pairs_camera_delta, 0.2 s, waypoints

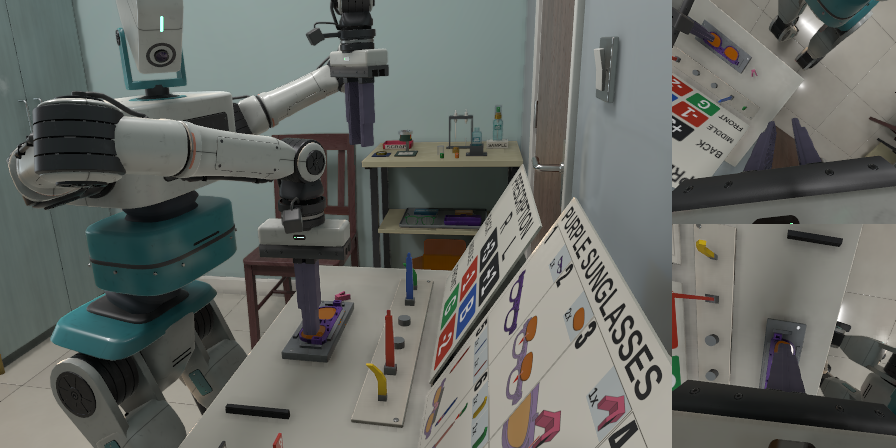R -39 157 872, 5 96 29, -97 -2 24, 0. L 49 -165 1095, 6 95 29, -53 -22 82, 29. Base. Camera 438, -6 -95 -29

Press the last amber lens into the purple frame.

R: position x=+2 y=+2 z=+7 rotation rx=+0.0 ry=+0.0 rz=-0.1 grip=+1 | base forward=+0 left=+0 turn_left=+0.0
